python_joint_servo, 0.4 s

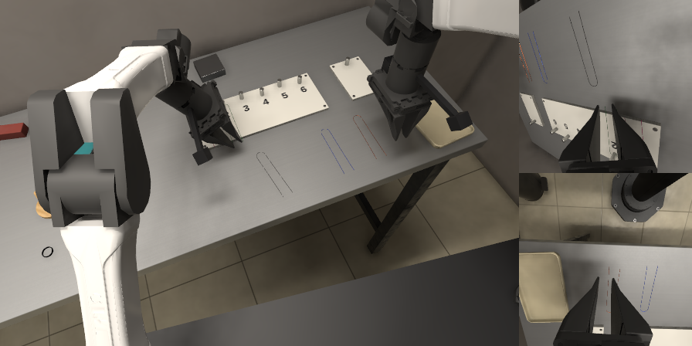R joints 13 29 87 66 90 8, 392 -218 76, -4 0 -100, -7 100 0, 18. L joints 15 47 69 52 63 24, 485 93 42, 5 -49 -87, -10 87 -49, 18. Camera 57 104 627, 50 -7 -86, -23 -97 -6
right.servo_j([0.221, 0.508, 1.513, 1.160, 1.565, 0.147])
right.gripper.move(0.018)
left.servo_j([0.254, 0.827, 1.208, 0.910, 1.096, 0.419])
left.gripper.move(0.018)

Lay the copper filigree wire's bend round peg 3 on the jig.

right.servo_j([0.294, 0.624, 1.496, 1.060, 1.571, 0.203])
left.servo_j([0.218, 0.595, 1.476, 0.965, 1.209, 0.333])
left.gripper.move(0.017)
